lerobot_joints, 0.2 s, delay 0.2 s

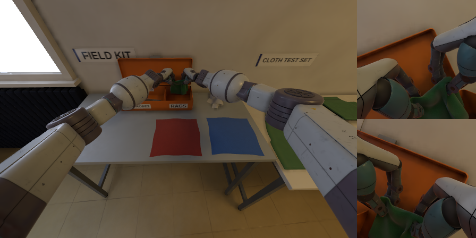R joints 99 22 -91 54 35 -14 62, 1074 -38 963, 45 31 -84, 84 19 52, 0, tips 22 50 151, 30 70 154, 6 70 153. L joints 89 21 -67 56 40 -22 37, 1071 46 962, 45 -30 -84, -85 17 -51, 0, tips 22 -49 154, 30 -69 155, 6 -66 155. Torso joints 482. Base. Head 0 45. Camera 196 0 1447, 71 0 -71, 0 -100 0
{"right_j1.pos": 99.4, "right_j2.pos": 21.6, "right_j3.pos": -91.0, "right_j4.pos": 54.3, "right_j5.pos": 35.4, "right_j6.pos": -14.0, "right_j7.pos": 61.7, "right_grip.pos": 0, "right_thumb_x.pos": 22.0, "right_thumb_y.pos": 50.4, "right_thumb_z.pos": 151.0, "right_index_x.pos": 29.7, "right_index_y.pos": 70.4, "right_index_z.pos": 153.7, "right_middle_x.pos": 6.3, "right_middle_y.pos": 69.6, "right_middle_z.pos": 152.8, "left_j1.pos": 88.8, "left_j2.pos": 20.5, "left_j3.pos": -66.7, "left_j4.pos": 55.6, "left_j5.pos": 39.6, "left_j6.pos": -22.3, "left_j7.pos": 36.8, "left_grip.pos": 0, "left_thumb_x.pos": 22.0, "left_thumb_y.pos": -48.7, "left_thumb_z.pos": 153.6, "left_index_x.pos": 30.2, "left_index_y.pos": -68.9, "left_index_z.pos": 155.3, "left_middle_x.pos": 5.5, "left_middle_y.pos": -66.1, "left_middle_z.pos": 154.6, "t1.pos": 481.8, "forward.pos": 0.0, "left.pos": 0.0, "turn_left.pos": 0.0, "pan.pos": 0.1, "tilt.pos": 45.1}

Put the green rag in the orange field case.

{"right_j1.pos": 98.5, "right_j2.pos": 21.1, "right_j3.pos": -90.4, "right_j4.pos": 53.2, "right_j5.pos": 34.7, "right_j6.pos": -13.3, "right_j7.pos": 61.5, "right_grip.pos": 0, "right_thumb_x.pos": 23.9, "right_thumb_y.pos": 65.9, "right_thumb_z.pos": 144.9, "right_index_x.pos": 29.0, "right_index_y.pos": 57.7, "right_index_z.pos": 148.6, "right_middle_x.pos": 6.5, "right_middle_y.pos": 65.5, "right_middle_z.pos": 150.9, "left_j1.pos": 88.2, "left_j2.pos": 20.0, "left_j3.pos": -66.6, "left_j4.pos": 54.5, "left_j5.pos": 39.5, "left_j6.pos": -21.4, "left_j7.pos": 36.5, "left_grip.pos": 0, "left_thumb_x.pos": 22.8, "left_thumb_y.pos": -59.9, "left_thumb_z.pos": 150.2, "left_index_x.pos": 29.5, "left_index_y.pos": -59.5, "left_index_z.pos": 152.0, "left_middle_x.pos": 5.9, "left_middle_y.pos": -62.8, "left_middle_z.pos": 153.2, "t1.pos": 481.8, "forward.pos": 0.0, "left.pos": 0.2, "turn_left.pos": 0.0, "pan.pos": 0.1, "tilt.pos": 45.0}
